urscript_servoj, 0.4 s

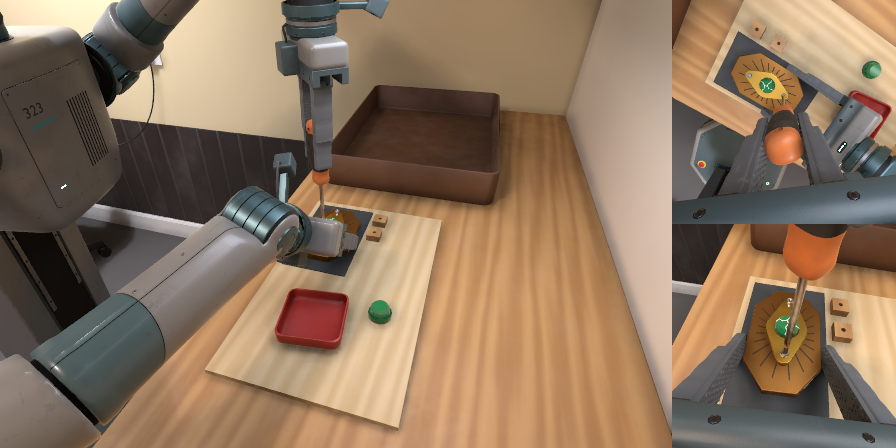R joints 77 50 -79 115 -82 45 -20, 583 -67 829, 16 76 -63, 98 -20 0, 88. L joints 128 1 -114 80 -48 79 94, 579 -75 989, 0 0 -100, 47 -88 0, 33. Torso joints 523. Base. Camera 674 -621 1256, -10 81 -58, 99 11 -2
servoj([1.3357, 0.8803, -1.3773, 2.0143, -1.4318, 0.7898, -0.3569]) # right
rq_move(80) # right
servoj([2.2379, 0.0259, -1.9900, 1.3924, -0.8308, 1.3807, 1.6326]) # left
rq_move(190) # left
set_torso([0.523])
set_base([0.000, 0.000, 0.0000])

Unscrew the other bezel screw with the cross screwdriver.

servoj([1.3344, 0.8802, -1.3769, 2.0141, -1.4320, 0.7872, -0.3583]) # right
rq_move(100) # right
servoj([2.3425, -0.0408, -2.1757, 1.3867, -0.6496, 1.2704, 2.4560]) # left
rq_move(255) # left
set_base([0.000, 0.000, 0.0001])
